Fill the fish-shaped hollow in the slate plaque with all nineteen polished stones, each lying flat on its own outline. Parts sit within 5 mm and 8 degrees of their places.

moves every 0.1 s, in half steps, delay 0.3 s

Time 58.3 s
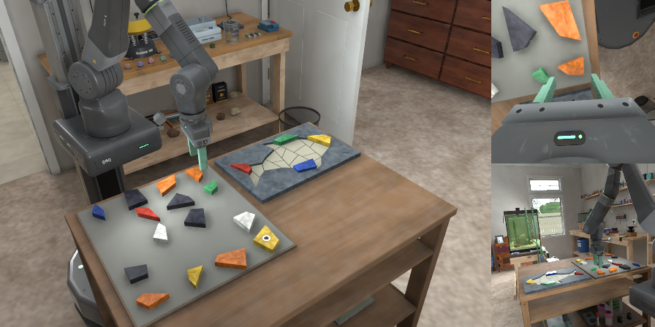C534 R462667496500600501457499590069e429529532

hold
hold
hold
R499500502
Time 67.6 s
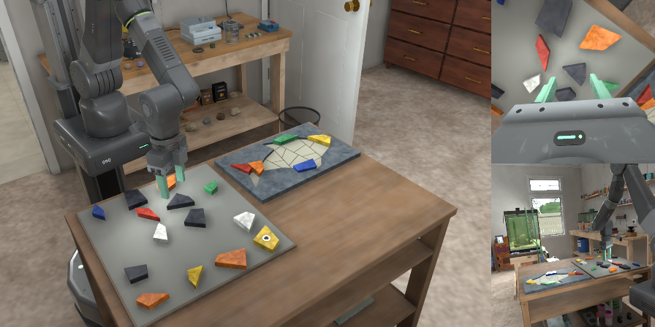C534 R448665463500600500543500590065e424533515

R485506490
hold
hold
hold
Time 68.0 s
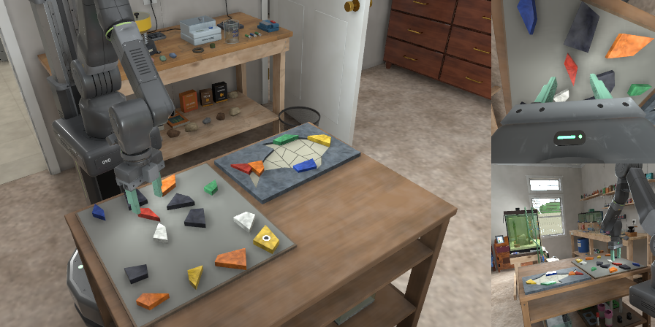C534 R436668454501600500556500583065e419534507

hold
hold
R503500502
hold
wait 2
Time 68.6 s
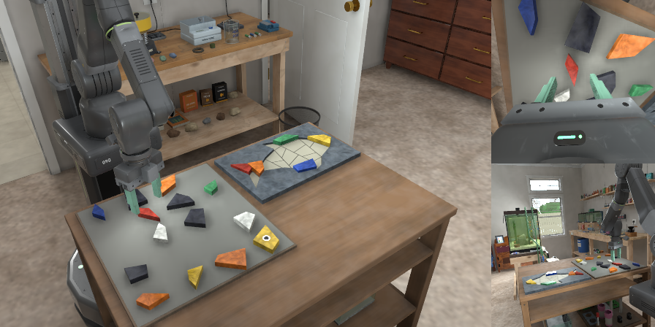C534 R436668454500600499556500583065e419534507

R497506501502500501467
R496512500
R497516501
R499514502
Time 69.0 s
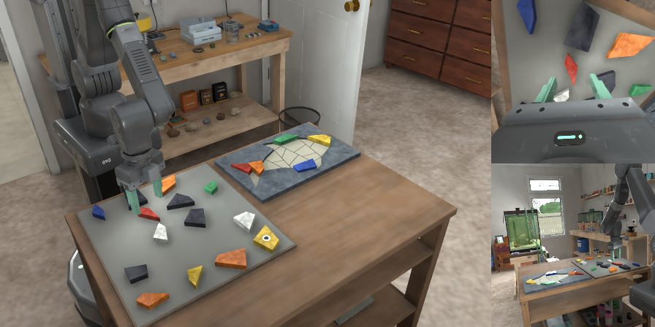C534 R436668454500600500556500583065e419535506

R499512502
R499512502
R499512502
R499510502
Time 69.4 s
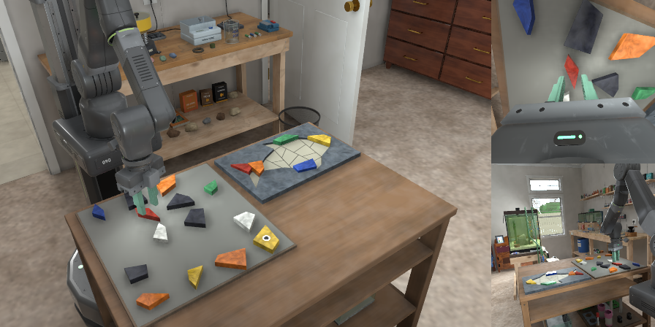C534 R436672454500600500556500583032e421537504

R499510502
R499512502
R499510502
hold
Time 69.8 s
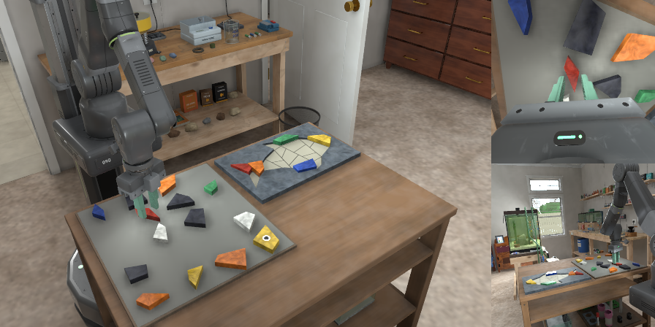C534 R436674454500600500556500583032e422538503

hold
hold
R501498503500500500468
hold
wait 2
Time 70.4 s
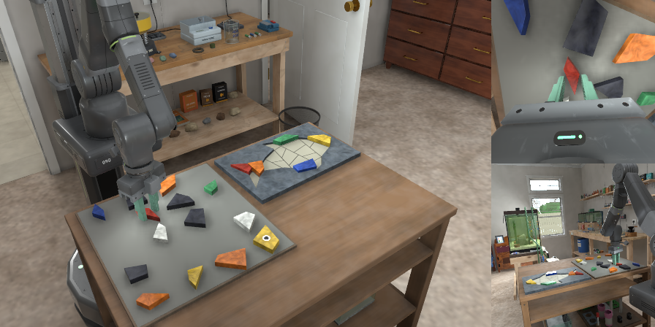C534 R436676454500600500556500583032e422539502

hold
hold
R499494502
R499488502
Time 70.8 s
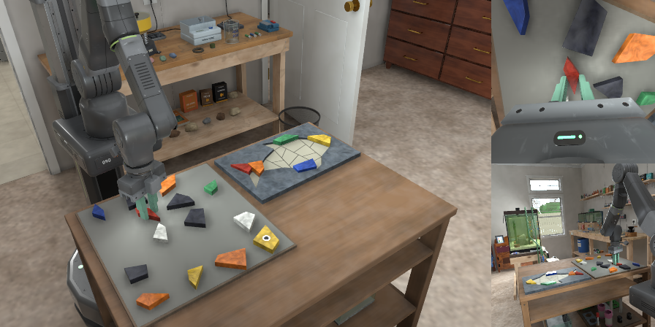C534 R436676454500600500556500583023e422539502

R499480502
R500474500
R508470505500504500500
R524470515500512500500
R551472528500522500500
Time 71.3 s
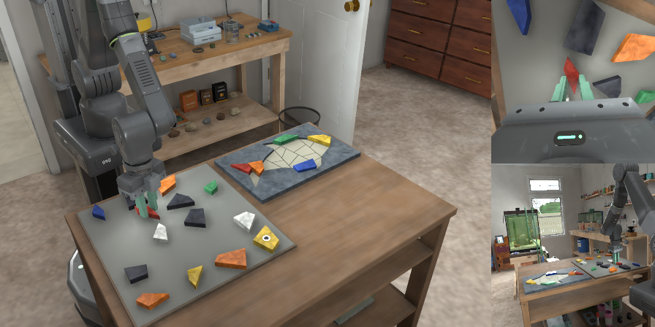C534 R436673454500600500556500583023e421537504

R580476541500532500500
R599484553500538500500
R606490557500542500500
R607494559500544500500
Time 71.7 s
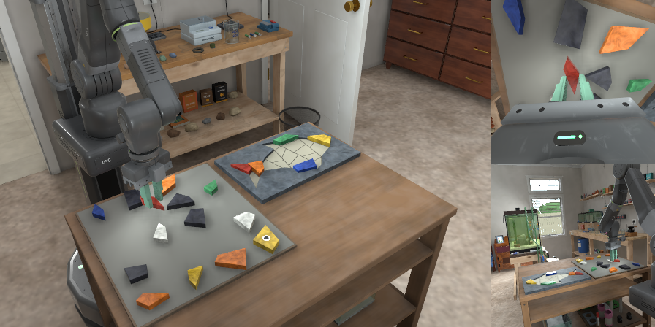C534 R442668457500600500563500578023e422535508

R607498559501544498500
R608500557499544497500
R608500557499544497500
R606506557501544498500
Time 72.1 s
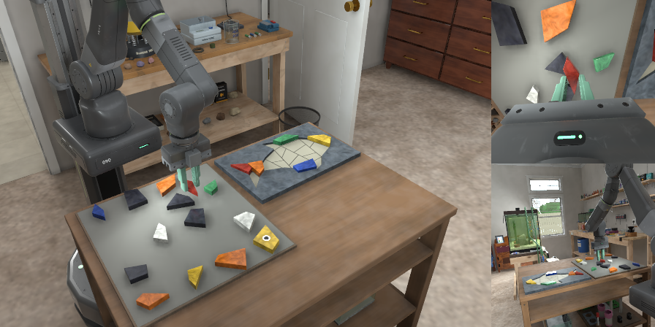C534 R464665468499600500584501555023e431535517

R601512554501542498500
R585518545500536500500
R562520532500526500500
R535518520501516498500
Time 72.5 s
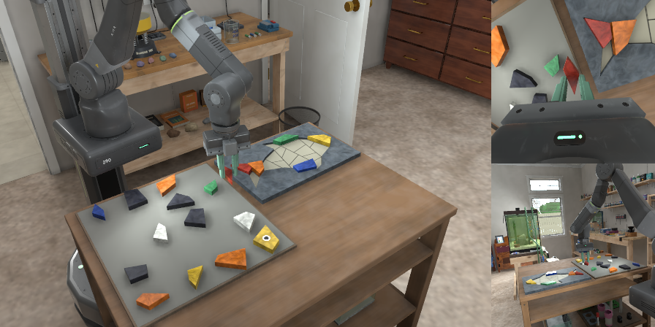C534 R488666481500600500597500524023e443539524

R512512507
hold
hold
hold
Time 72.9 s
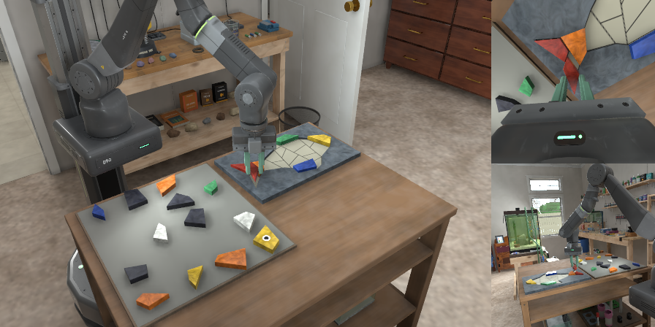C534 R503671489499600500600501504023e452545527

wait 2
R496498500
hold
R496498500
hold
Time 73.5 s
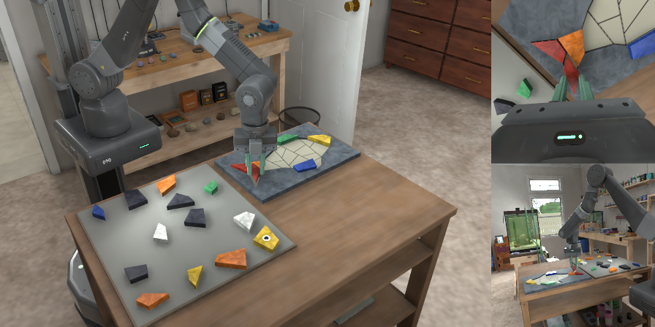C534 R503671488500600500600500504023e452545527

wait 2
R499500502
R498500503
R497502505
R498504503
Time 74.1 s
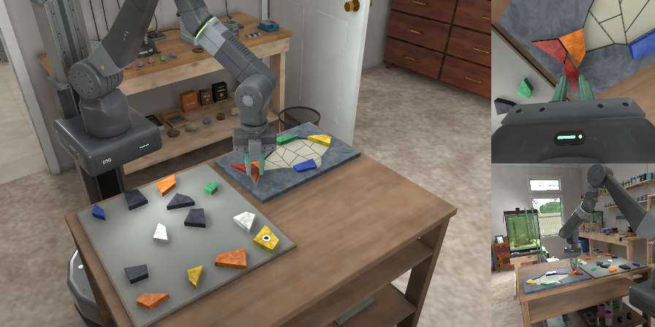C534 R502671488500600500600500504023e452545527

R497506501
R498508499
R497506501
R498504503
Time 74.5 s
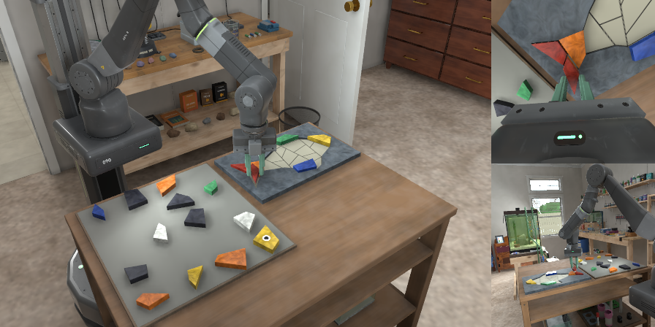C534 R503672489500600500600500504023e452545527

R498502503
R498502503
R498502503
R498504503
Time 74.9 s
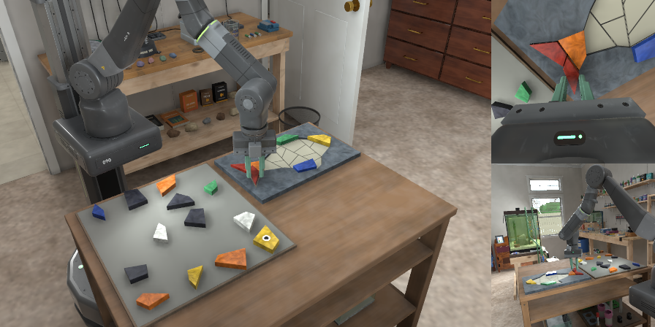C534 R502674489500600500600500504023e453546527

R497504501
R497504501
R498504499
R498504499
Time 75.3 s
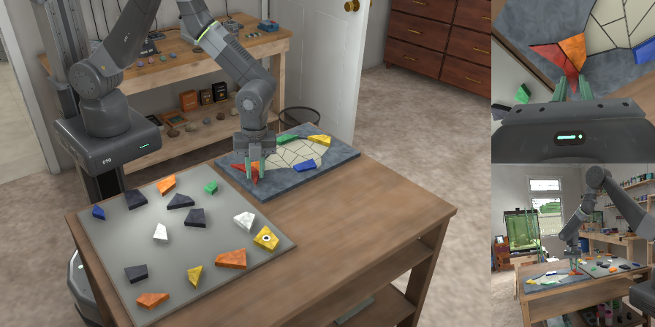C534 R503675490500600500600500504023e454547527

R498502499
R498502499
hold
hold
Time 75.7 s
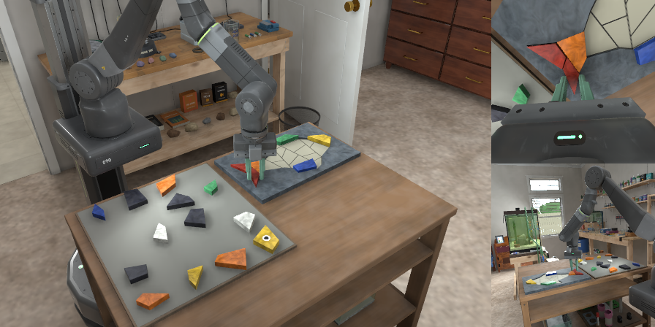C534 R503676489500600500600500504023e455547527

R497500498498500499522
hold
R497500501
hold
hold
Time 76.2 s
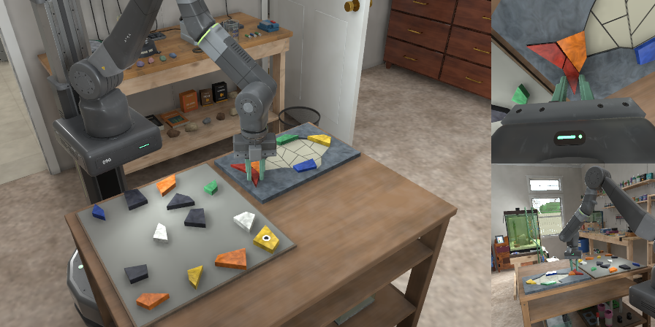C534 R503676489500600500600500504031e455547527

hold
R497490501
R497476501
R488460497
R471446493500496500500
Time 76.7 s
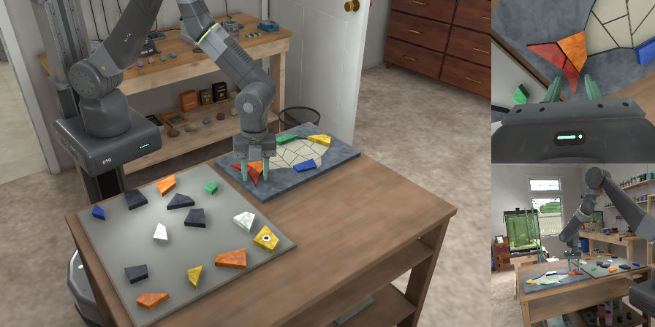C534 R503676489500600500600500504045e454547527

R446452487500488500500
R419470479500482500500
R403488474500480500500
R398498474500480500500
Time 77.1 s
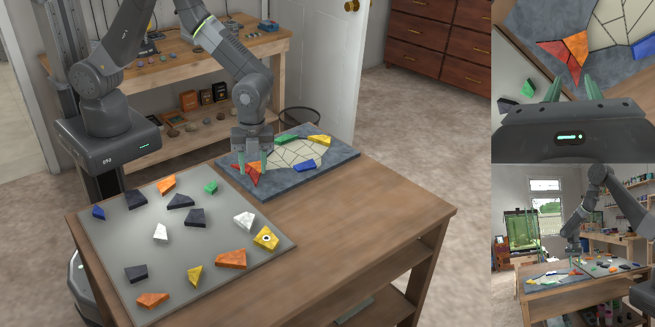C534 R499667488500600500600500506045e447540528

R410506478499482502500
R434516484499486502500
R463516491500492500500
R483510497
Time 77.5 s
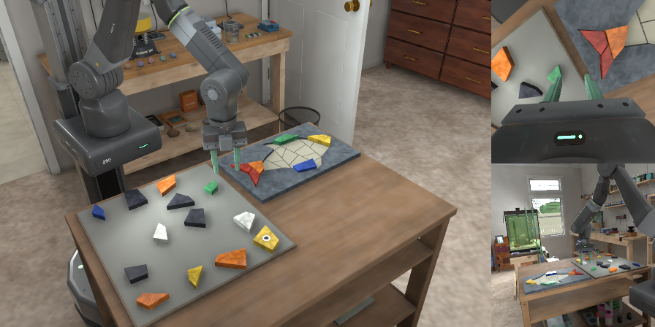C534 R478665483500600500598500521045e436535525

hold
R499498502
hold
hold
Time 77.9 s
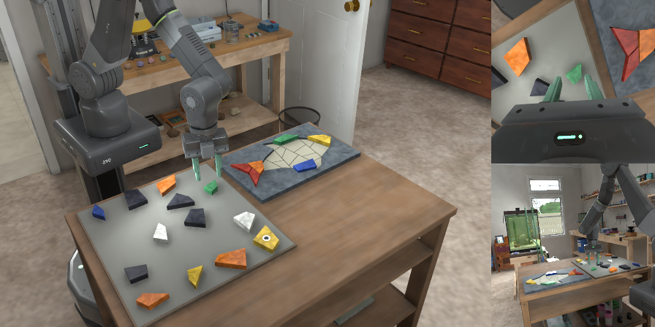C534 R471668481501600500597500526045e436535523

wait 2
R499500502
hold
R499498502
hold
R499500502
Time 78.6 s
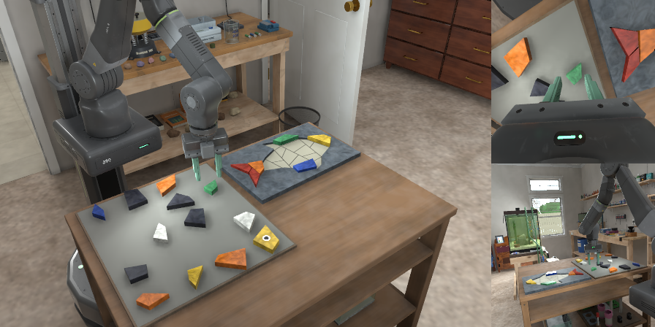C534 R472668481500600500597500526045e436535523

R499512502500498500500
R499524502
R499526502
R499522502
R499518502
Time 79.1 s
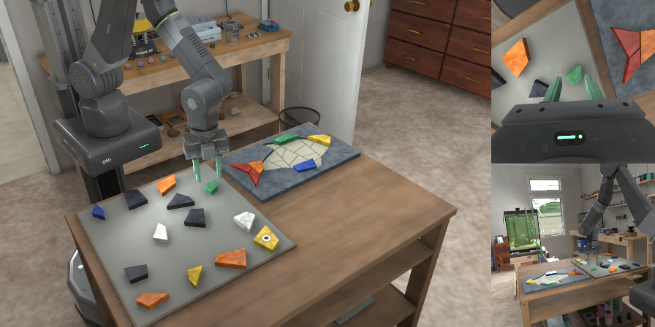C534 R472671481500600500596500526045e438536522

R499514502
R497508501
hold
hold
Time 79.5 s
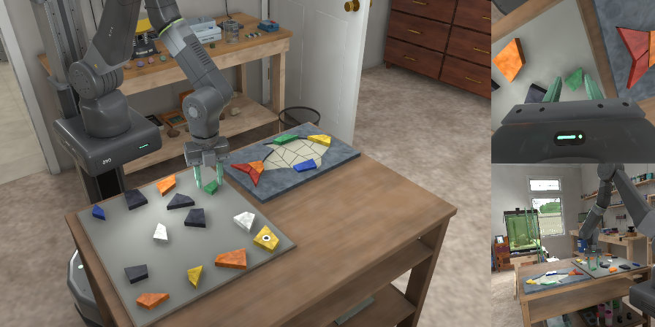C534 R472675481500600500596500527045e440539521

hold
R499500502500500500460
R499500502500500500460
R500498500500500500460
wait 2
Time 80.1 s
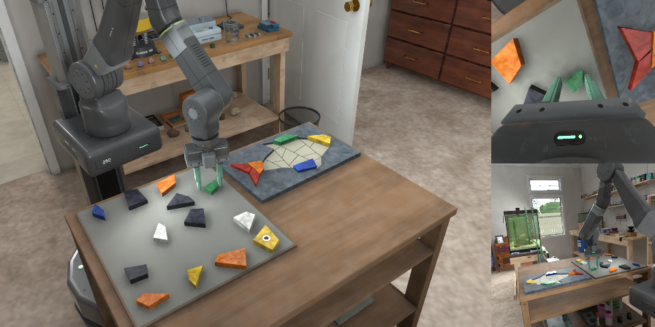C534 R472676481500600500596500527045e441539520

R497500501500500500490
R497496501500500500490
R497488501500500500490
R499480502
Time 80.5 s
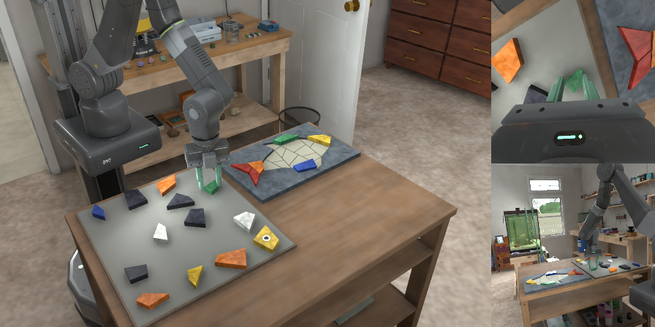C534 R472676481500600500596500527036e441539520

R499474502
R503472507500494500500
R513472517500484500500
R528474534500470500500
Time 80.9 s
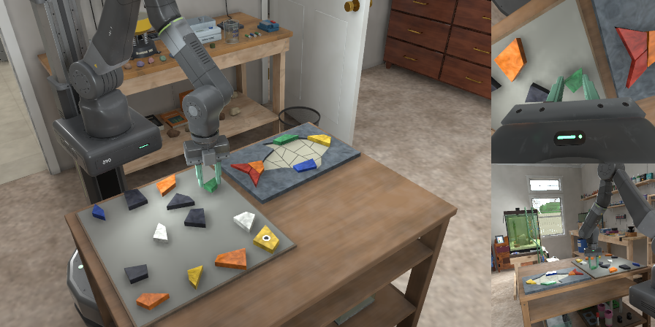C534 R472672481500600500596500527036e438537522

R542478553500456500500
R554482565500444500500
R558488570500438500500
R558492570501436498500
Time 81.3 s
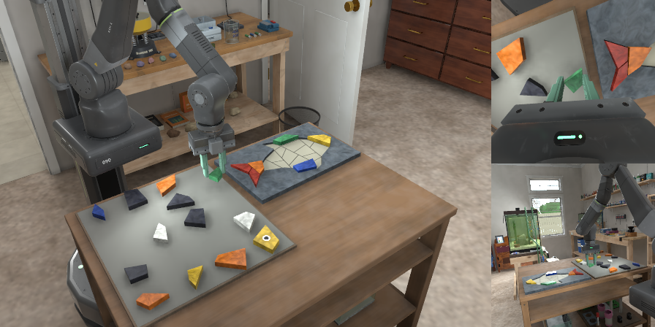C534 R478667488500600500588500547036e438535528

R558496570501438498500
R559498571500438500500
R559498571500438500500
R557500571503438499500
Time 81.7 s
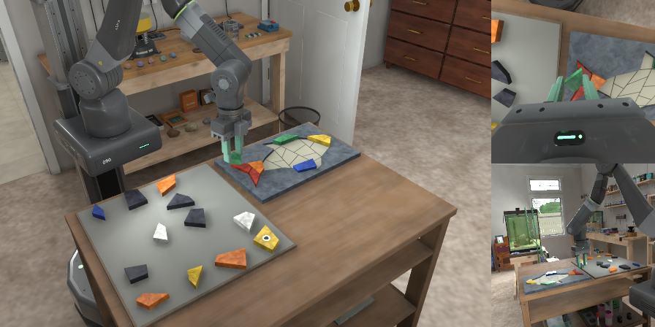C534 R491665503500600500557500582036e442535537

R558504570503436499500
R558508570500438500500
R555510566500440500500
R546514555501450498500
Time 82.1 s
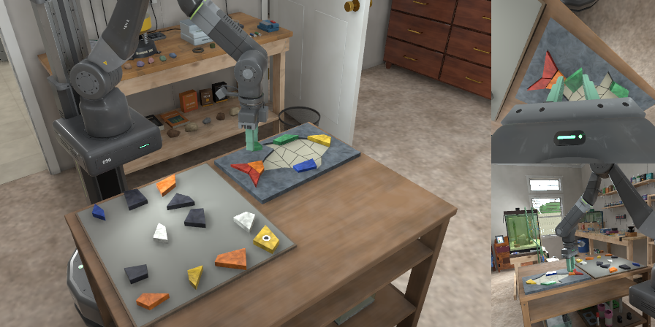C534 R503666517500600500519500598036e447537543

R532518539501464498500
R517518525501478498500
R505512510
hold
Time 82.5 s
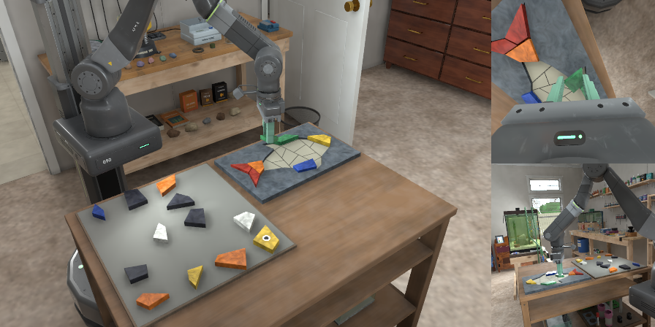C534 R515669531499600500476500597036e455543551

hold
hold
hold
hold
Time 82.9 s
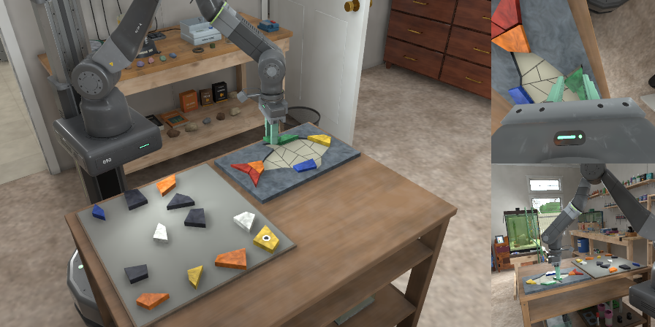C534 R516671532500600500472500596036e457544552

R498502499
R497504501
R497506501
R497506501
R497506501
R497504501
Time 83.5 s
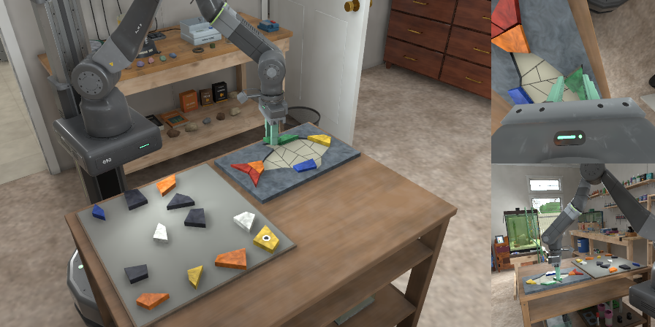C534 R516672532500600500472500596036e457544552

R497504501
R497504501
R497502501
R497502501
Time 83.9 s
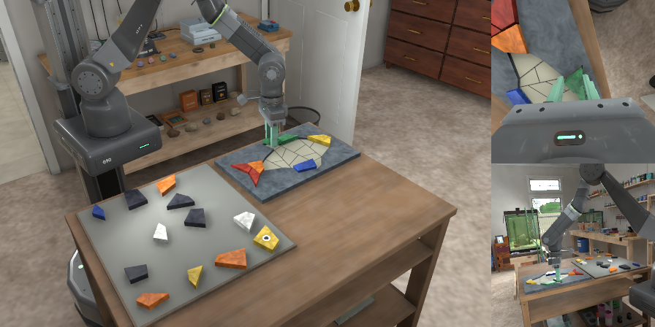C534 R516673532500600500472500596036e458545552

R497504501
R497506501
R497504501
R497502501
